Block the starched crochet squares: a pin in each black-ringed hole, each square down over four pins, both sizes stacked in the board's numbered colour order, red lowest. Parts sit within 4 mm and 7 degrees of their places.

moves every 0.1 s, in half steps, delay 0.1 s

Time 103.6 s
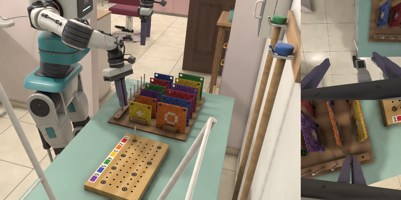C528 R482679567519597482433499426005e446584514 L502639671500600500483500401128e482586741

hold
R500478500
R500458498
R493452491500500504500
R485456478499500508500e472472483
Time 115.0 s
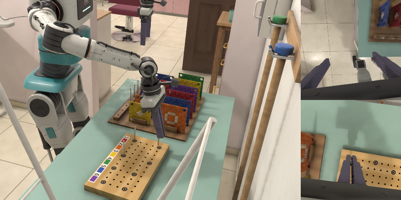C528 R520672502524597491466500406005e432585505 L502639671500600500483500401128e482586741

R506520499
R502516500
R500510500
hold
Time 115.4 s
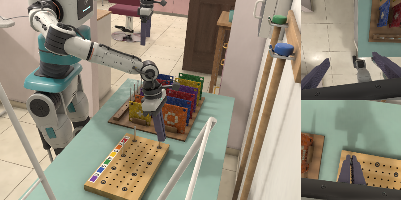C528 R521677502524597491467500406005e434587506 L502639671500600500483500401128e482586741

hold
hold
R500510500
R500522500500500500514
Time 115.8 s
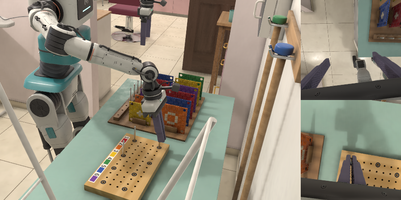C528 R521677502524597491466500406005e434588506 L502639671500600500483500401128e482586741

R500518500
hold
hold
hold
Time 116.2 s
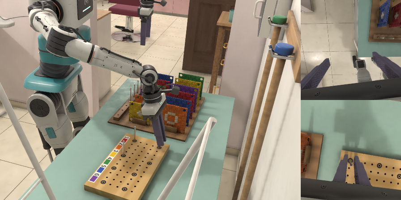C528 R521680502524597491467500406019e435589507 L502639671500600500483500401128e482586741

hold
hold
R500478500
R500452500
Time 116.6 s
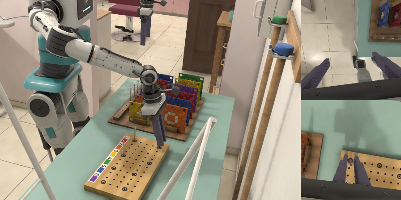C528 R521679502524597491467500406019e434588506 L502639671500600500483500401128e482586741

R500434500
R498432504
R487450524e485476494
R473472547e475478491
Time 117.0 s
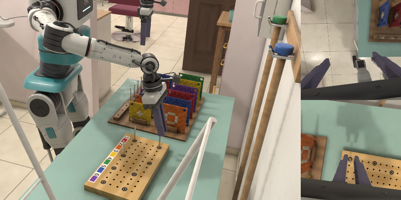C528 R521666503524597491466500406019e431583505 L502639671500600500483500401128e482586741

R462482571
R452482588502500500500
R447482597
R447482597
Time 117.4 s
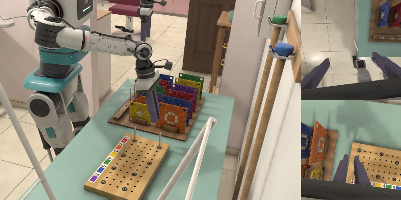C528 R514662517525597491467500406019e426581503 L502639671500600500483500401128e482586741

R453486600500500500500
R460490603e515488506
R464496605e530484513
R466500607e540484517
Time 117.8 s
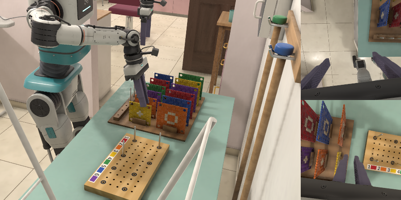C528 R503659538526596491466500406019e425580503 L502639671500600500483500401128e482586741

R467502609
R469504608502498500500
R471506608
R472508606e572488548
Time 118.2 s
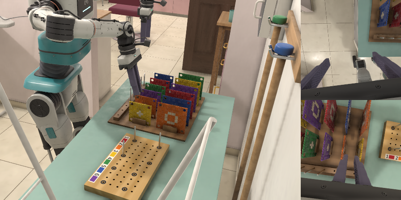C528 R496659562526596491467500406019e436577508 L502639671500600500483500401128e482586741

R474514600502500502500
R480520589
R488524566500502502500
R495522543
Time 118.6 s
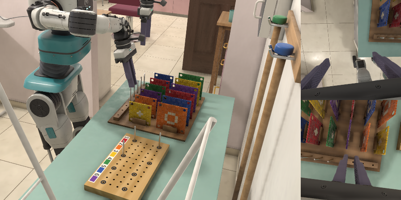C528 R490663585525596491467500406019e455577523 L502639671500600500483500401128e482586741

R498512520500500502500
hold
hold
R500500500
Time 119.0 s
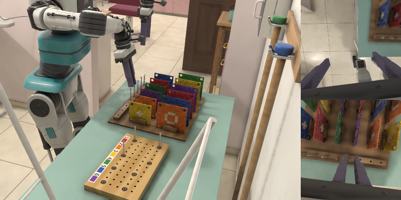C528 R490665589524597491466499406019e457578525 L502639671500600500483500401128e482586741

hold
R500510500
R500526500
R500542500
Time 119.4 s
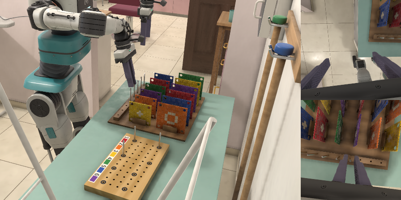C528 R490665589524597491467500406019e457578525 L502639671500600500483500401128e482586741

R500554500
R500552500e506528503
R500542500e507516505
R500526500
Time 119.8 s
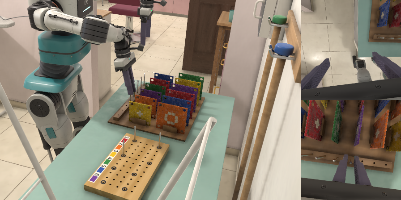C528 R490676589524597491467500406019e459584526 L502639671500600500483500401128e482586741

hold
hold
R500500500502500500481
hold
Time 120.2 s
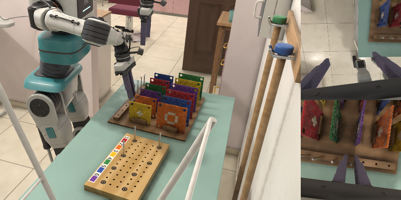C528 R490679589524597491466500406019e459586527 L502639670500600500483500401128e482586741

R500500500500500500500
hold
hold
hold
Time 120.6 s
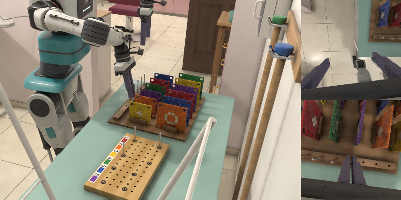C528 R490679589524597492466500406005e459586526 L502639671500600500483500401128e482586741

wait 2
R500478500
R500452498
R501428488
R503414475
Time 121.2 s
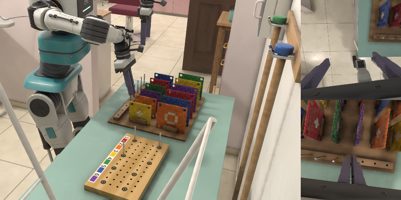C528 R490674589524597492467500406005e458583526 L502639671500600500483500401128e482586741

R507412455
R508420435500500502500e436458449
R512432418e425470446
R517446409e423488449
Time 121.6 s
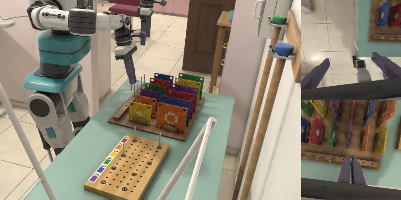C528 R491656579524597492467501406005e448574517 L502639671500600500483500401128e482586741

R521468403500500500500e426504454
R524486396e431512460
R526502392e438518467
R528510394498500498500
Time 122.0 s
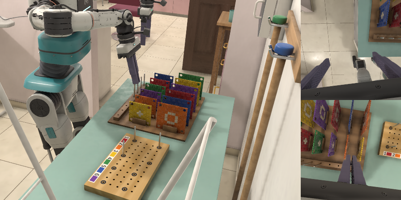C528 R495648559524597493467501406005e431574506 L502639671500600500483500401128e482586741

R528514394
R528516394
R526516394498502498500
R524518394498502496500
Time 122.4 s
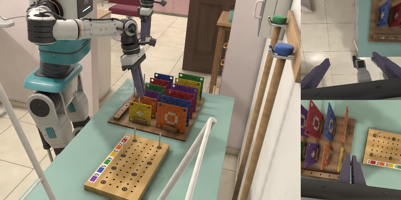C528 R501651535524597493467501406005e421578502 L502639671500600500483500401128e482586741

R524522394e481510494
R522528397e490504497
R518532397
R516536397498500500500
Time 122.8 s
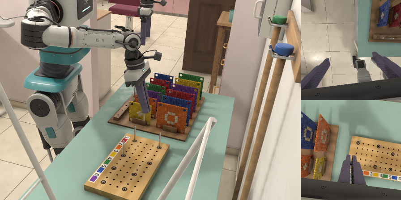C528 R506656512525596492466501406005e417581500 L502639670500600500483500401128e482586741

R516538399
R517538401
R513538410498500500500
R511538424
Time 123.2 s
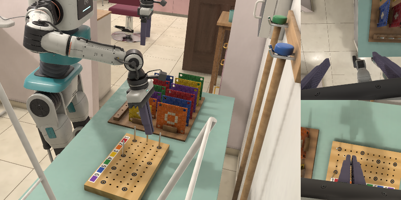C528 R510664490525597492466501406005e419584501 L502639671500600500483500401128e482586741

R507536453498500500500
R504532479
R501518494
hold
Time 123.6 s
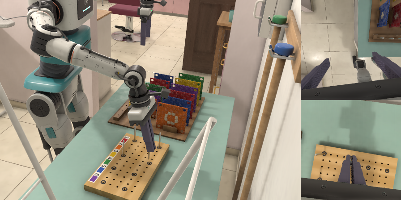C528 R511672479524597491466500406005e424588502 L502639670500600500483500401128e482586741

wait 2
R500500500
R502506500
R506514499
R506518499e513500505 Le500500498
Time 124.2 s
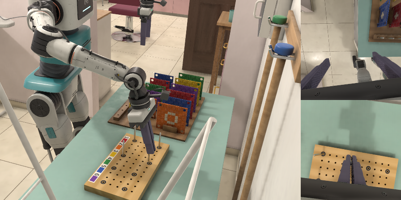C528 R511673479524597491466500406005e424588502 L502639671500600500483500401128e482586741

R502518500
R500510500
R500504500
hold
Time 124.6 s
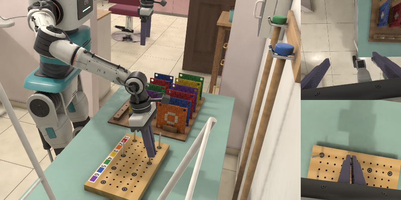C528 R512676479524597491466500406005e426588503 L502639670500600500483500401128e482586741

hold
hold
R500512500
R500524500500500500514
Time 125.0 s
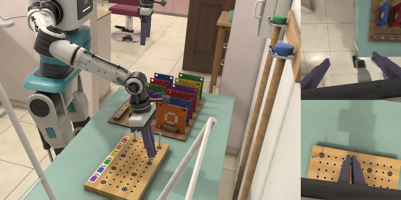C528 R512677479524597491466500406005e426588503 L502639671500600500483500401128e482586741

R500518500
hold
hold
hold
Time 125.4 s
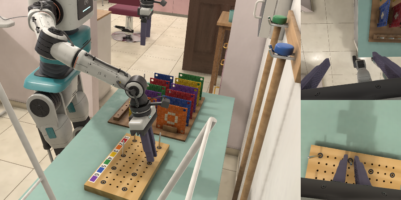C528 R512680479524597491466500406019e427590503 L502639671500600500483500401128e482586741

R500502500
hold
hold
hold
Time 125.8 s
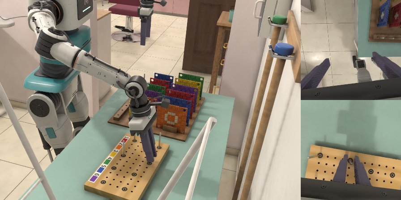C528 R512680479524597491466500406019e427590503 L502639671500600500483500401128e482586741

hold
hold
hold
hold
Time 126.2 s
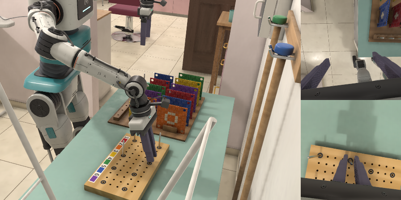C528 R512680479524597491466500406019e427590503 L502639671500600500483500401128e482586741

hold
hold
hold
hold
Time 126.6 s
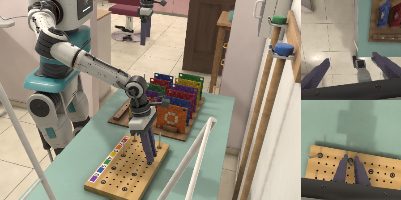C528 R512680479524597491466500406019e427590503 L502639671500600500483500401128e482586741

R500478500
R500454500
R500438500
R498436504
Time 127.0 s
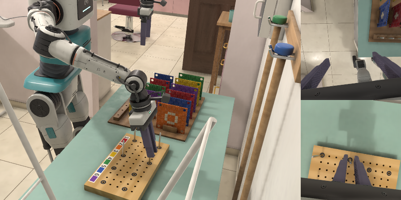C528 R512672479525597491466500406019e425587503 L502639671500600500483500401128e482586741

R497450523
R493468545
R488484572e479484494
R487490590
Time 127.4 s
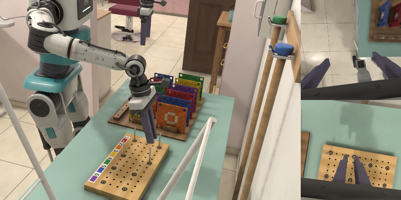C528 R511664485525597491466500406019e422585502 L502639671500600500483500401128e482586741

R484490601
R482490605
R484490607
R484492605e508488503
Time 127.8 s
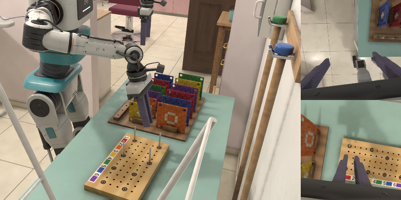C528 R507662507525596490466499406019e418583501 L502639671500600500483500401128e482586741

R484492605
R482492607
R482494607
R484496605
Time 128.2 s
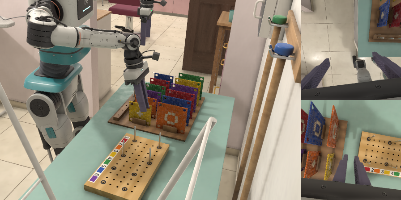C528 R503660533525596490466499406019e423580502 L502639670500600500483500401128e482586741

R484496605e547486519
R482498605e551484522
R482498605e558484529
R482500607e563484535
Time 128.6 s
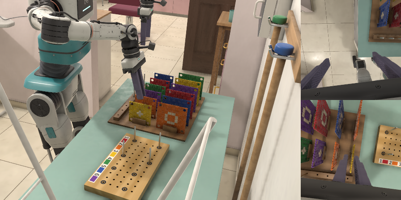C528 R500659553525596491466499406019e431578506 L502639671500600500483500401128e482586741

R484500605
R482502605
R482506605
R484510603
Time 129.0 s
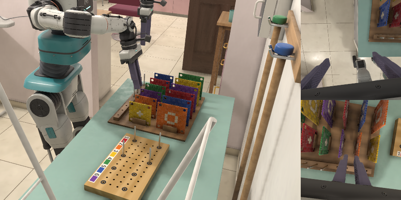C528 R496659576524597491466499406019e446576515 L502639671500600500483500401128e482586741

R487516596e567500571
R490520584
R493520563
R497518541
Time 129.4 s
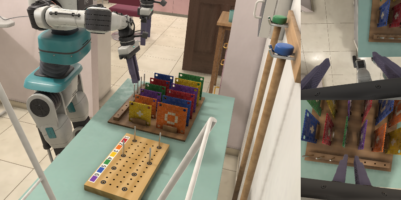C528 R494663596524597491466499406019e461576530 L502639671500600500483500401128e482586741

R500510518
R501504506
hold
hold
R500518498
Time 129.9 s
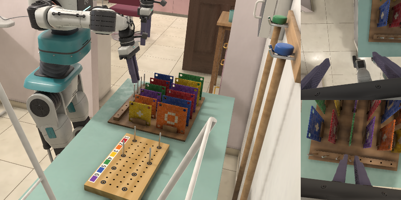C528 R494665600524597491466500406019e464578535 L502639670500600500483500401128e482586741

R500536498
R500550500
R500554500
R500548500e504524504
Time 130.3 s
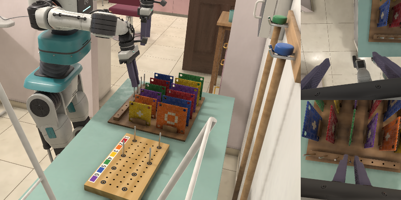C528 R494671599524597491466500406019e465582535 L502639670500600500483500401128e482586741

R500534500e505514505
R500516500
hold
hold
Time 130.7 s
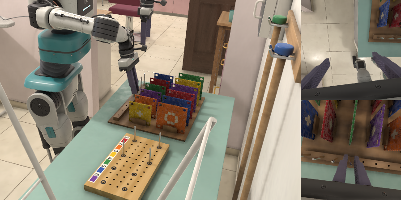C528 R494679600524597491466500406019e466586536 L502639670500600500483500401128e482585741

R500500500500500500481
hold
hold
hold
hold
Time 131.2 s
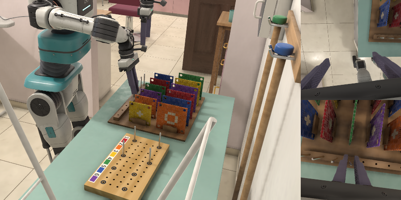C528 R494679599524597491466500406013e466586536 L502639671500600500483500401128e482585742

hold
hold
hold
R500478500
R498456498
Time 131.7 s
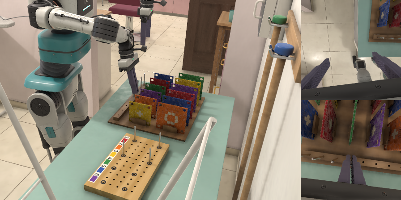C528 R494679599524597491466500406005e466586536 L502639671500600500483500401128e482585742

R492450487502500504500
R485456472503500508500
R474464447503500512500
R461472422504500516500e435478423
